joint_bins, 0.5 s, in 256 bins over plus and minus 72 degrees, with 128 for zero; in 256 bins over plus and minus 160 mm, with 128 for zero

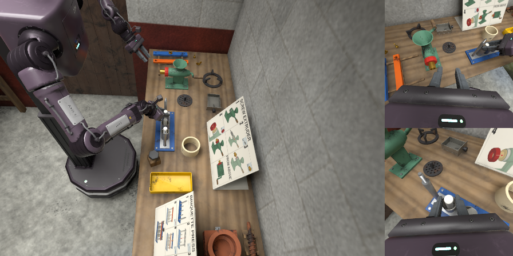R joints 32 36 -84 92 1 -31 -124, 478 -10 105, 57 42 -71, 59 -81 0, 31. L joints 52 98 -111 135 12 -21 -117, 359 269 247, 66 -27 -71, -38 -93 0, 31. Torso joints 929. Base. Camera 481 -790 1162, 12 54 -83, 99 -3 12

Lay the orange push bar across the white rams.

129 134 129 138 126 124 129 71 128 126 129 122 127 129 133 135 128 128 128 128
